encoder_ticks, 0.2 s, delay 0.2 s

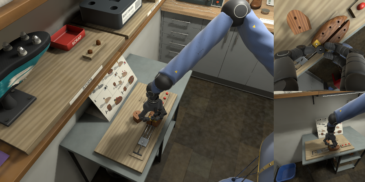R joints 130 10 -139 101 -44 31 -44, 779 -27 90, 1 0 -100, -75 -66 -1, 26, tips 0 -26 159, 15 23 160, -15 23 160. Torso joints 553. Base. Camera 536 659 1150, 29 -60 -74, -91 -41 -3
3531,2159,469,3198,1550,2405,1546,26,0,-26,159,15,23,160,-15,23,160,553,0,0,2048

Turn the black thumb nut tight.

3573,2115,395,3209,1656,2428,1060,26,0,-25,158,15,23,160,-15,23,160,552,0,0,2048
